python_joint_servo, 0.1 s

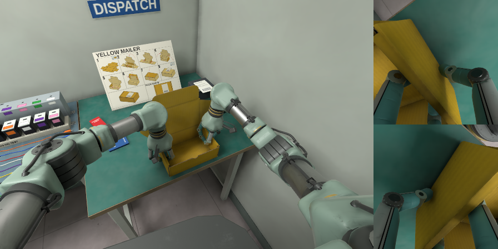R joints 50 27 -33 68 98 -126 -35, 578 -272 825, -3 18 -98, -14 97 18, 5, tips 0 -13 144, 5 7 141, -5 7 141. L joints 73 -3 -90 58 104 -95 10, 547 -70 822, 0 -4 -100, -16 99 -4, 4, tips 0 13 144, 6 -7 141, -5 -7 141. Torso joints 392. Base. Head -18 44. Camera 106 -27 1431, 68 -22 -70, -31 -95 0
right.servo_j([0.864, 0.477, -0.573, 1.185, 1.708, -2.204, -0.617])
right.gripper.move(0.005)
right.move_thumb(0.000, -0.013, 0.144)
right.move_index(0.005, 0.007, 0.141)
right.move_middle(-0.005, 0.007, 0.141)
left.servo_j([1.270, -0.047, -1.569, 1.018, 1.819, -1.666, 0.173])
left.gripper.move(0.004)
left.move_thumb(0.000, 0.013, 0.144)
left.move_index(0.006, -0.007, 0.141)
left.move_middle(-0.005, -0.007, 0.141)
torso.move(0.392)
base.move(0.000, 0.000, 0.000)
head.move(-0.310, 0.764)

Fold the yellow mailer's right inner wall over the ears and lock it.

right.servo_j([0.865, 0.478, -0.577, 1.188, 1.705, -2.207, -0.612])
right.gripper.move(0.009)
right.move_thumb(0.000, 0.008, 0.131)
right.move_index(-0.012, -0.007, 0.126)
right.move_middle(0.012, -0.007, 0.126)
left.servo_j([1.269, -0.045, -1.568, 1.020, 1.817, -1.664, 0.172])
left.gripper.move(0.000)
left.move_thumb(0.000, 0.001, 0.139)
left.move_index(-0.005, 0.001, 0.134)
left.move_middle(0.006, 0.001, 0.134)
